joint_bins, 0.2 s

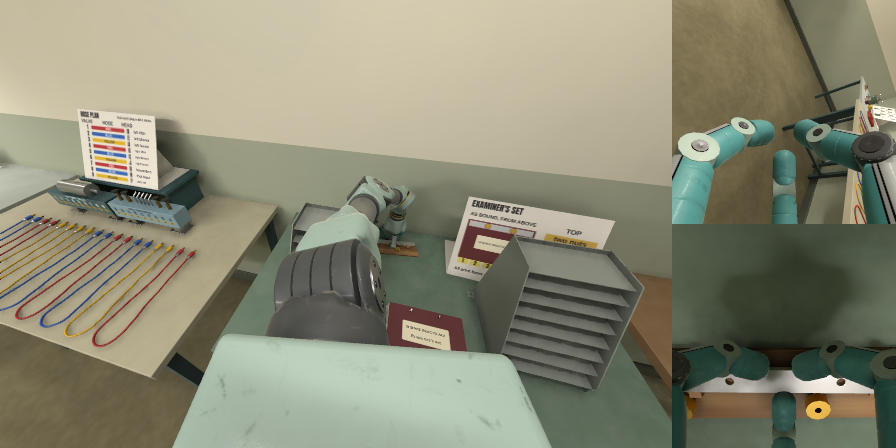R joints -22 73 -124 35 -89 -66 99, -162 -773 19, -1 -5 -100, -84 54 -2, 23, tips 0 -20 132, 15 6 132, -19 11 132. L joints -6 49 -32 129 -11 -61 -93, 462 286 162, 94 0 -34, 34 0 94, 17, tips 0 17 147, 14 -9 147, -15 -8 147. Torso joints 483. Base. Head -86 42. Camera 27 -85 726, 5 -74 -67, -100 -7 0

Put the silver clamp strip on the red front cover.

129 131 128 132 128 128 125 14 128 128 128 128 128 128 128 128 128 128 128 128 128 128 128 128 30 128 128 128 128 128 128 128 128 128 128 128 128 128 128 128
